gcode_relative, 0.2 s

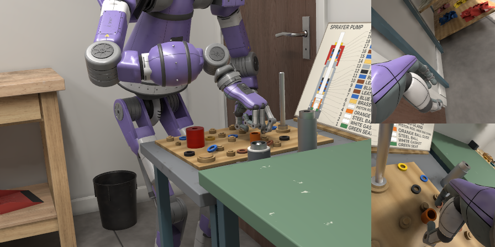R 503 -110 803, 0 0 -100, 99 16 0, 24, tips 16 20 107, 17 74 108, 6 43 74, -10 40 66. L 197 276 435, 0 0 -100, -100 1 0, 34, tips 15 -22 124, 21 -72 125, 4 -71 126, -12 -72 122. Base. Camera 1365 -990 1121, -78 59 -22, 62 78 -7

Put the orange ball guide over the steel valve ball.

T1 G91 G1 X0.7 Y1.0 Z-6.3
T2 G91 G1 X0.0 Y0.0 Z0.0 A0.0 B0.0 C0.0 S34.4
